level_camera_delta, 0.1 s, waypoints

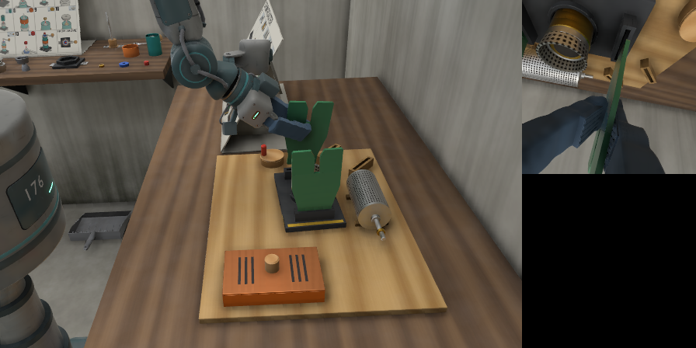R 70 385 737, 77 62 15, -10 -12 99, 4. Base. Camera 1362, -2 55 84, 100 4 0

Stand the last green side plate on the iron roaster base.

R499504500500500500496 B501500500
